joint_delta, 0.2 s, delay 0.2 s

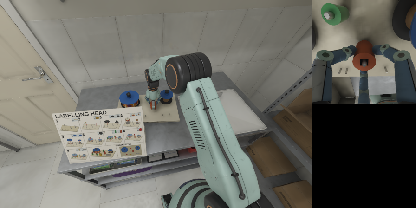R joints -9 49 78 -1 49 139, 593 96 908, 0 0 -100, -64 -77 0, 36, tips 0 -25 146, 22 13 146, -24 13 146. Torso joints 316. Base. Head -12 50. Camera 45 194 1564, 63 -14 -76, -21 -98 0

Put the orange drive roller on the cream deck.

R500504500500495500509t500494500i505503500m495503500 B500500500
